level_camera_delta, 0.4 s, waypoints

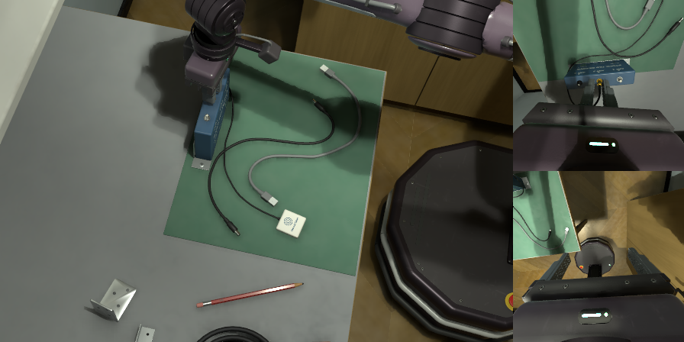R 237 782 907, 0 100 0, 26 0 97, 110. L -16 939 642, -2 100 0, -38 -1 -92, 15. Camera 1834, 5 88 47, 100 -6 0

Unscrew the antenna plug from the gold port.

R500500500 L500500499498601500500
